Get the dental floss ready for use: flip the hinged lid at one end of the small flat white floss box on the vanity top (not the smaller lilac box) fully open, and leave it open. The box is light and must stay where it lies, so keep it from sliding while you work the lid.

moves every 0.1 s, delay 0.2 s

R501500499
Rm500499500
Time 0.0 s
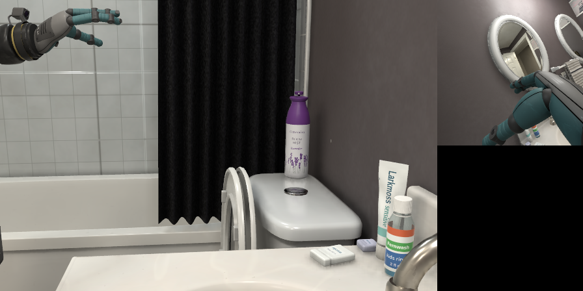C512 R450490451585512551551458424081t513490603i518589604m503590605e391459378

Ri498500500m500484499
Ri496500500m500463488
Ri496500500m501452468
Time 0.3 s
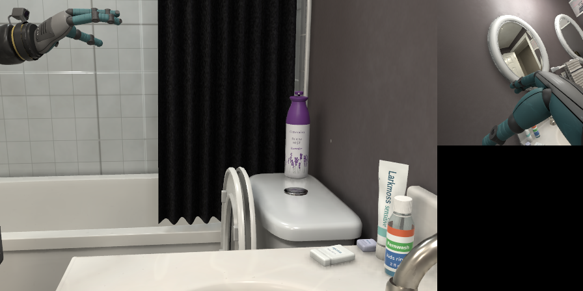C512 R450490451585512551550458424081t513490603i518589604m503586605e391459378

Ri497500500m502463463
R501499499m502482471
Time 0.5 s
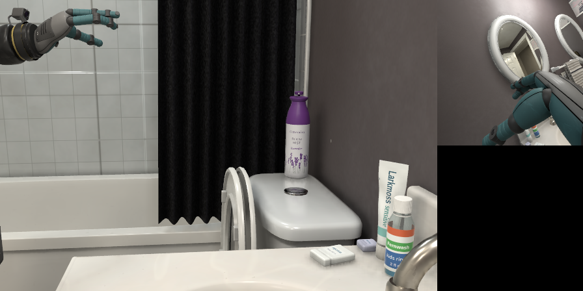C512 R450490451585512551550458424069t513490603i515589604m504554594e391459378

Rm501495487
Rm500498494
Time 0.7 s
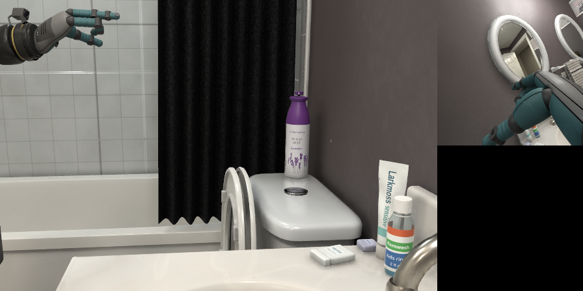C512 R450490451585512551550458424061t513490603i513589604m505538570e391459378

Rm500500496
R505504494501500501500t500506501i499495501
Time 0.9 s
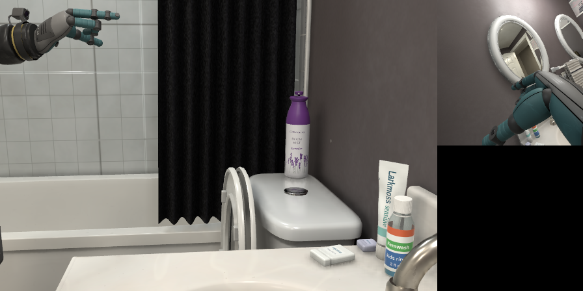C512 R450490451585512551550458424061t513490603i513589604m505536566e391459378

R511511488501501502500t500511501i499489501
R520520478502502504500t500512501i500488501
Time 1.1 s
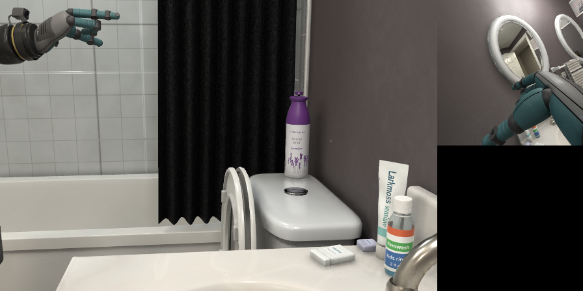C512 R451490451585512551551458424059t513490604i513588604m505537563e391459378

R528529470503503506500i500492501
R534536464504504507500t500509501i500491501m500500499
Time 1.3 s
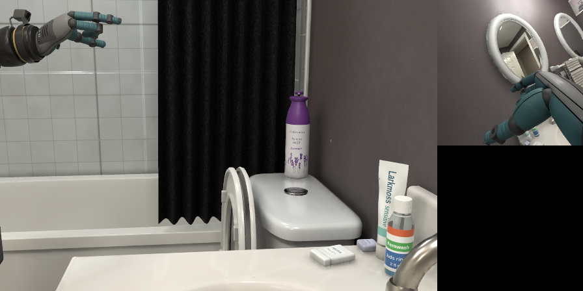C512 R453492448586513550551460424046t513499605i513579605m505537563e391458378

R536540462504504507500t500502500i500497500
R537541461504504508500t500504500
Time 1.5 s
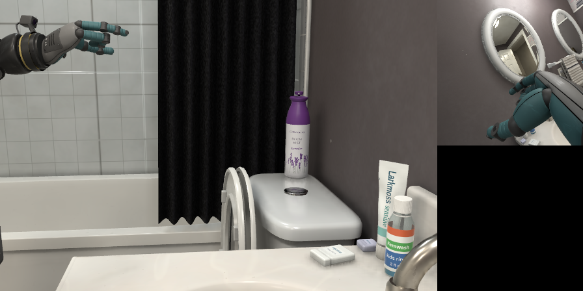C512 R458498443586515549550463422041t513503605i513575606m505537563e391458377

R538541461504504508500t500501500
R539541461504504508500t500514499i501488499m500500499
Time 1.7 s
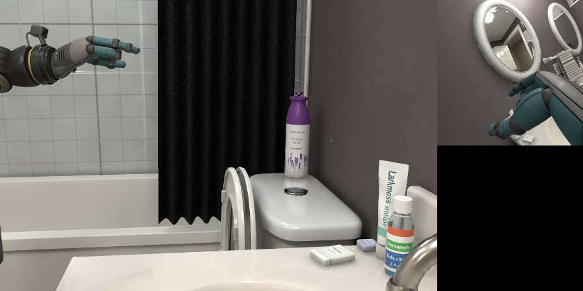C512 R466506435586518547550468420037t513505605i513573606m505537562e392458377

R539541462504504508500t500500499i500499500m500500501
R539541463504504508500t500506500i500493500m500499500
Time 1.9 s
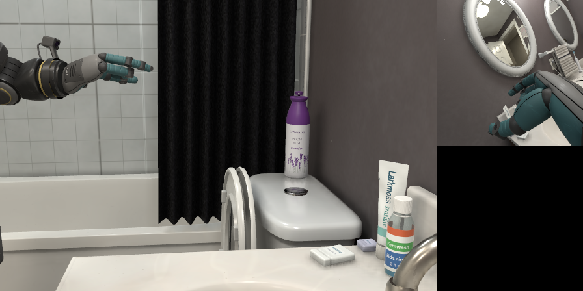C512 R470511431587520546550471418034t513508605i513571605m505537562e394459378

R539542464504504508500t500494500i500505500m500500501
R540542465504504508500
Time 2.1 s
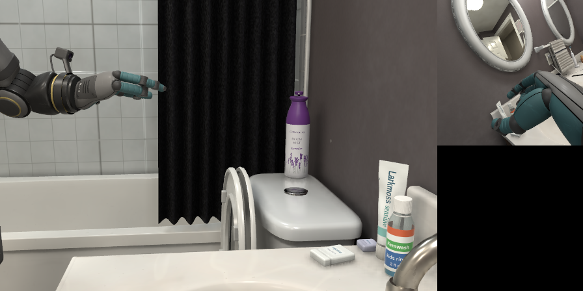C512 R477518425587522545549475417030t513510604i513569605m505537562e396459380

R541543466504505508500t500496500
R541543467504505508500
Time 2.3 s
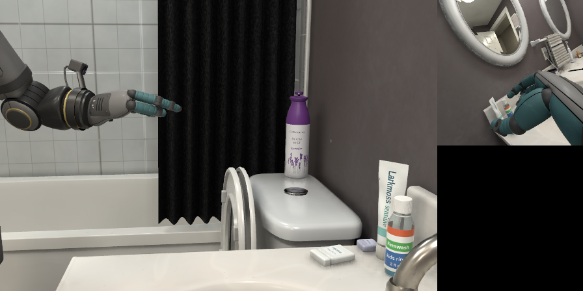C512 R483525419587525543548479415032t513508605i513570605m505537562e400460382

R542543468504504508500
R542543470504504508500
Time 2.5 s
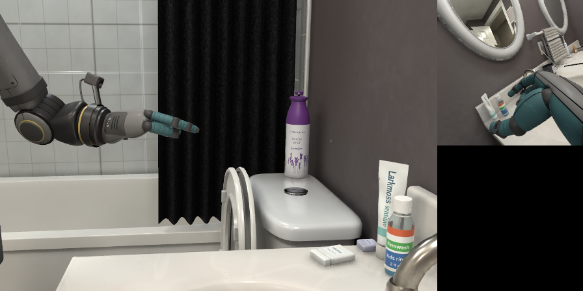C512 R491534413587528541546483413035t513507605i513571605m505537563e405462386

R543544472504504508500
R544545475504504507500
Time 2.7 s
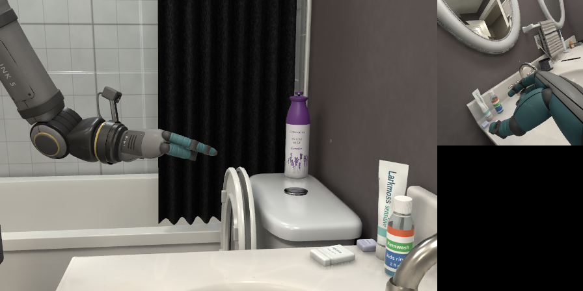C512 R496539409586530540546486412035t513507605i513571605m505537563e410465389

R545545477504504507500
R547545482504504508500
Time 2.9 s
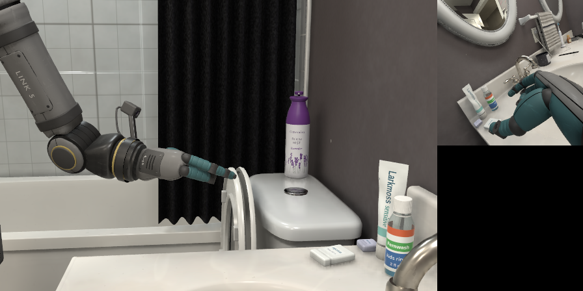C512 R503546405586533539544490411035t513507605i513571605m505537563e416469392

R548545488504504508500
R543540494503503507500
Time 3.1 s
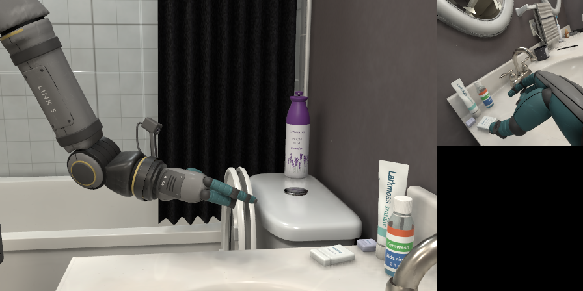C512 R511554402586536538542494410035t513507605i513571605m505537563e423473394

R535532500502503505500
R523521502502502504500
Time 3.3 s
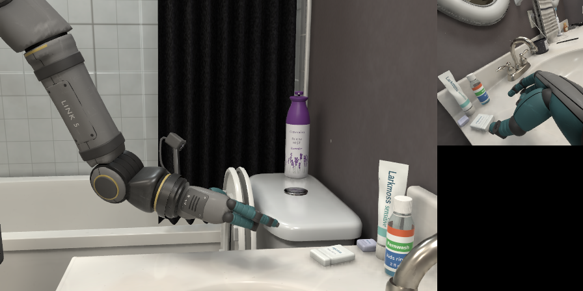C512 R519561401585539537541497409035t513507605i513571605m505537563e429479396

R513511503e507511506
hold
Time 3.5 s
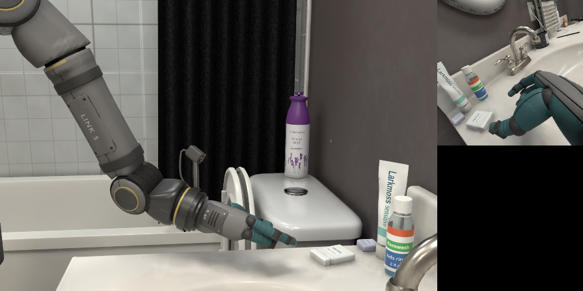C512 R523566401584540536539499408035t513507605i513571605m505537563e432483397

hold
hold
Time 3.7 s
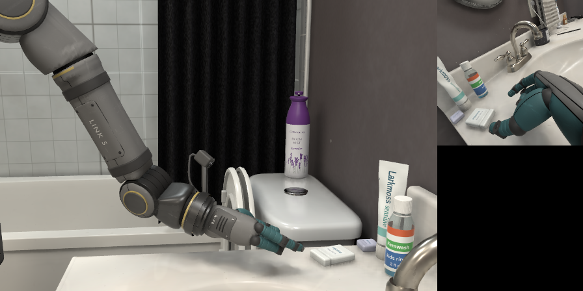C512 R524567402584541536539500408035t513507605i513571605m505537563e433484397

hold
hold
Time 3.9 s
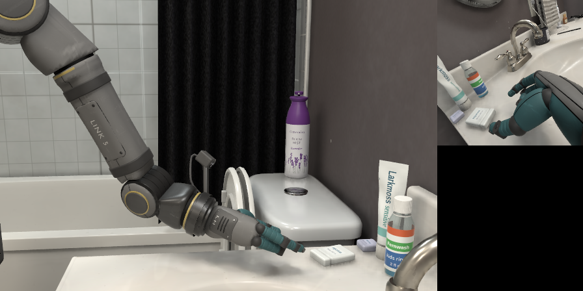C512 R525567402584541536539500408035t513507605i513571605m505537563e433484398

hold
R500499499
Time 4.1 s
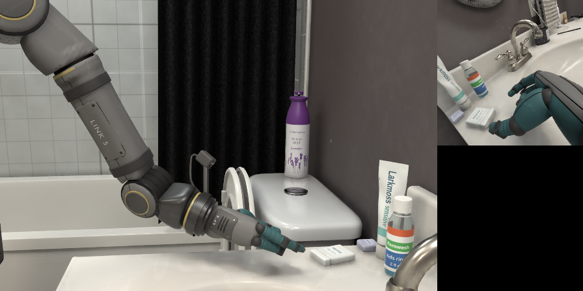C512 R525567402584541536539500408035t513507605i513571605m505537563e433484398

hold
hold
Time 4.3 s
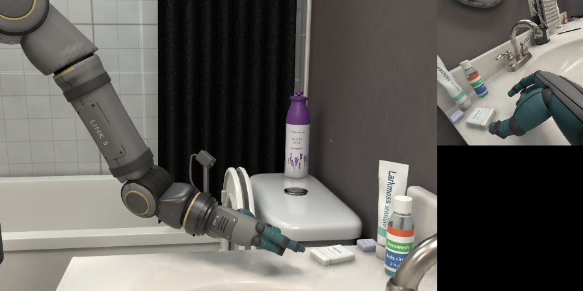C512 R525567402584541536539500408035t513507605i513571605m505537563e433484398

R505503500
R510507501
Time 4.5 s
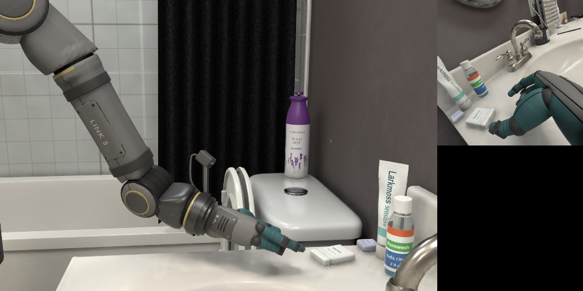C512 R525567402584541536539500408035t513507605i513571605m505537563e433484398

R517512503
R522516505
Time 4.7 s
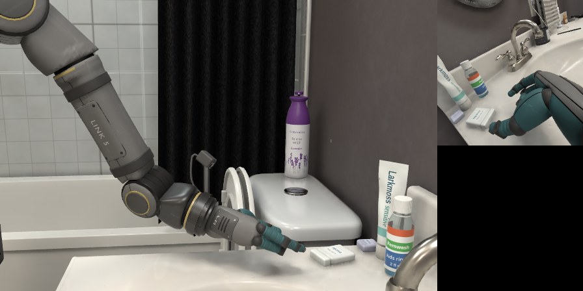C512 R526567402584541536539500408035t513507605i513571605m505537563e434485398

R525518507500501500500
R525518507
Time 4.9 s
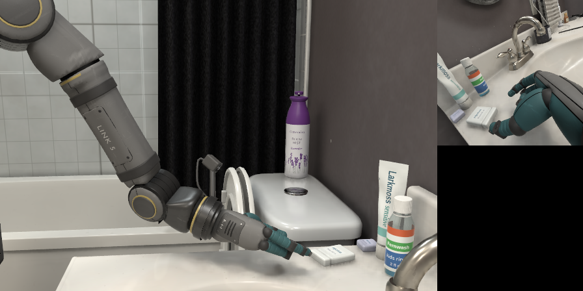C512 R530570403584541536539500408035t513507605i513571605m505537563e436488398

R522515507
R517511506
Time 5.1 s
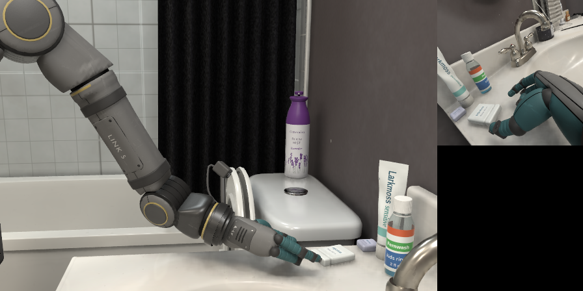C512 R533573404584541535538500408035t513507605i513571605m505537563e438493399

R511506504
R505503501
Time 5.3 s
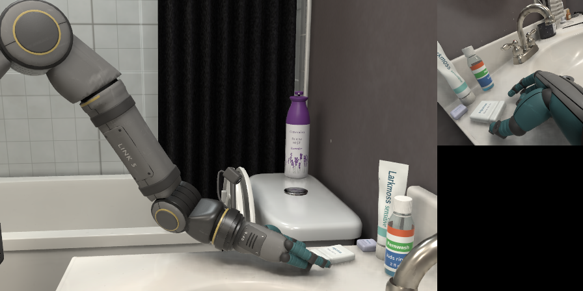C512 R536575405584541535538500408035t513507605i513571605m505537563e440496400

hold
hold
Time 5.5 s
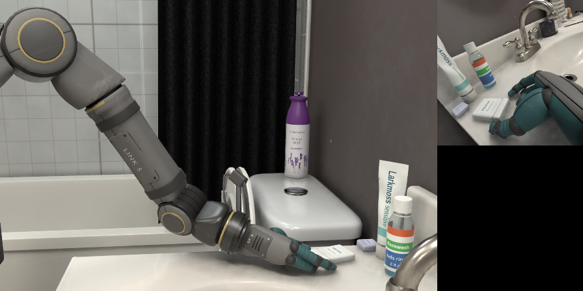C512 R538576406584541535538500408035t513507605i513571605m505537563e440498400

hold
Rt500505500i500495500
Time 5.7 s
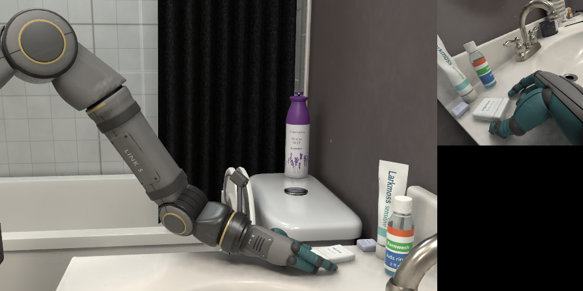C512 R538576406584541535538500408035t513507605i513571605m505537563e441498400

hold
Rt500505500i500495500
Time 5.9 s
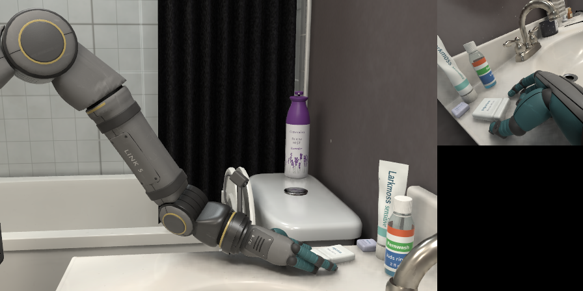C512 R538576406584541535538500408034t513507605i513571605m505537563e441498400

Rt500504500i500495500
Rt500504500i500495500
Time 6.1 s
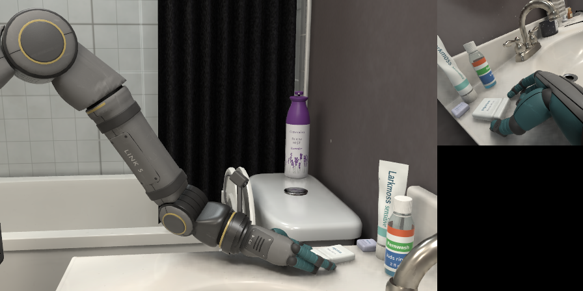C512 R538576406584541535538500408028t513511605i513567605m505537563e441498400

Rt500504500i500495500
Rt500504500i500495500
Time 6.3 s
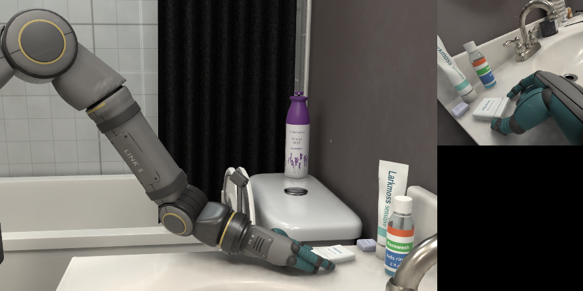C512 R538576406584541535538500408025t513513605i513564605m505537563e441498400

Rt500506499i500494499m500500499
Rt501514497i501487497m500500497
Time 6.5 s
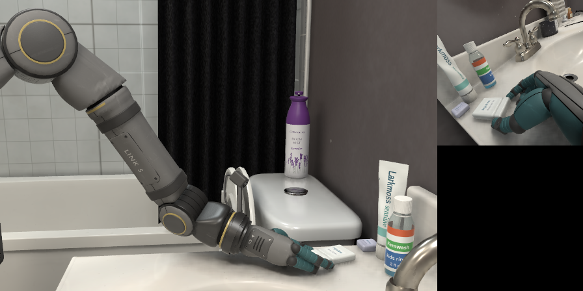C512 R538576406584541535538500408024t513513605i513563605m505537563e441498400

Rt501521495i502480495
R500499500499500502500i502481495m500500497
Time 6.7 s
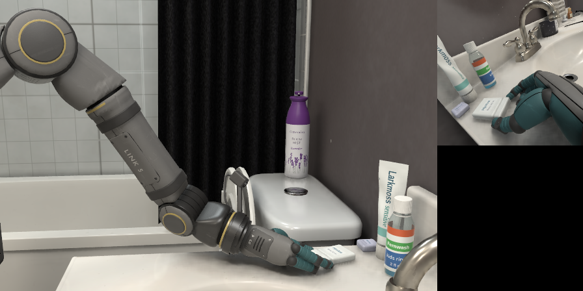C512 R538576406584541535538500408022t513514604i513562605m505537561e441498400

R501498500497500506500t501521495i502479494m500500497
R501497499495500512500
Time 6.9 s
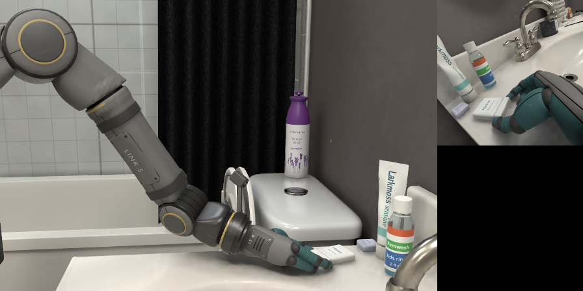C512 R538576406584541535538500408022t513515604i513562605m505537560e440498400

R501496499493501518500m500500497
R501495499492501521500
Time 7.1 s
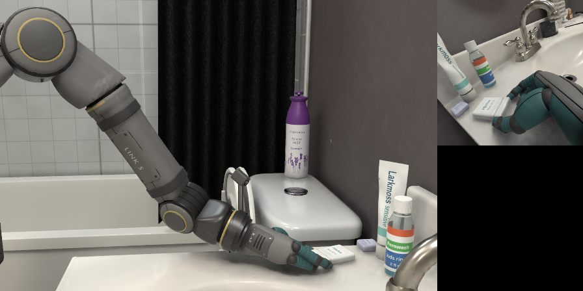C512 R538576406582546534538500408022t513515604i512562605m505537558e440496399

R501495500491500523500
R502495501491499524500m500500498
